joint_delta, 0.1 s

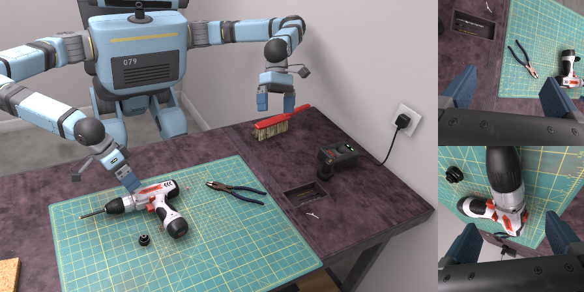R joints 105 44 -106 87 -75 52 -61, 733 -244 989, 37 41 -83, -89 -8 -44, 94. L joints 112 39 -97 87 88 -63 55, 746 217 1142, 59 -22 -77, -2 -96 27, 94. Torso joints 173. Camera 1441 -378 1712, -66 39 -64, 44 89 9

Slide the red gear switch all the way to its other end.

R497481523469538565378500 L499499500499500500499500
